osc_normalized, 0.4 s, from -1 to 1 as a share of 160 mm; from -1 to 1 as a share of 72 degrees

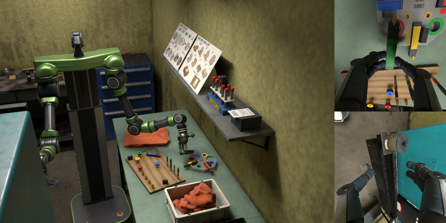R 777 -342 228, 67 -7 -74, 74 -7 67, 70, tips 0 -44 146, 12 43 147, -12 43 147. L 406 583 99, -1 0 -100, 100 -7 -1, 14, tips 0 16 145, 12 -15 147, -12 -15 147. Base. Camera 2133 -184 1386, -83 31 -46, 36 93 -1

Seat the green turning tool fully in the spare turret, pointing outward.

[0.000, 0.003, 0.001, 0.000, 0.000, 0.000, -0.12, 0.000, 0.000, 0.000, 0.000, 0.000, 0.000, 0.000, 0.000, 0.000, 0.207, 0.636, -0.039, 0.022, 0.009, 0.059, 0.99, 0.000, 0.000, 0.000, 0.000, 0.000, 0.000, 0.000, 0.000, 0.000, 0.000, 0.000, 0.000]
